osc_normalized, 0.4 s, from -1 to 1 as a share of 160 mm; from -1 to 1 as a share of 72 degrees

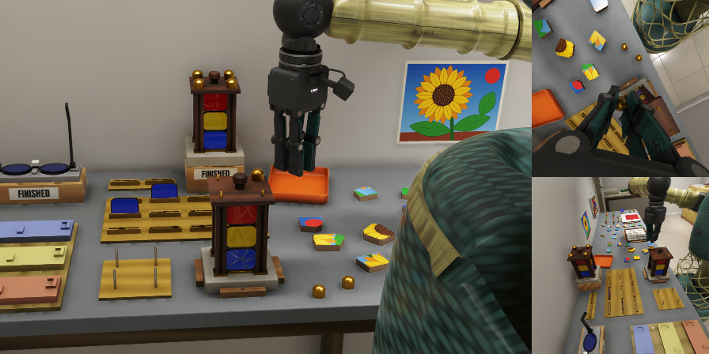R 569 139 992, 0 0 -100, -63 78 0, 16. Base. Camera -480 383 1426, 90 -17 -40, -17 -98 3

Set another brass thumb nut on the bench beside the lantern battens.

[0.041, -0.132, -0.528, -0.006, 0.004, -0.425, 0.87, 0.000, 0.000, 0.000]
